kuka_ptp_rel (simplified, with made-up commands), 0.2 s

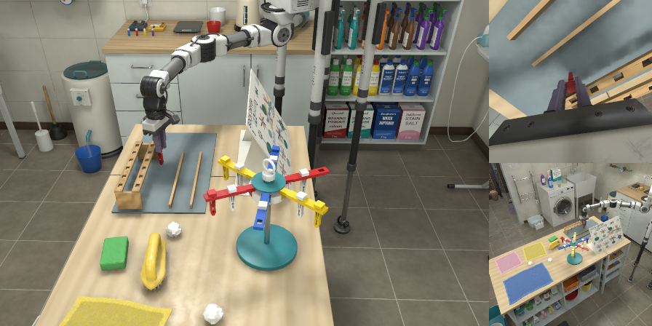R joints -5 91 -92 43 -88 89 -84, 867 303 944, 0 0 -100, 75 66 0, 19. Torso joints 685. Base. Camera 1168 1565 1741, -36 -74 -57, -89 45 -1

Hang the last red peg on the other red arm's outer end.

PTP_REL {A1 0.04, A2 0.27, A3 0.09, A4 0.08, A5 0.11, A6 0.25, A7 0.04}
GRIP(0.0)
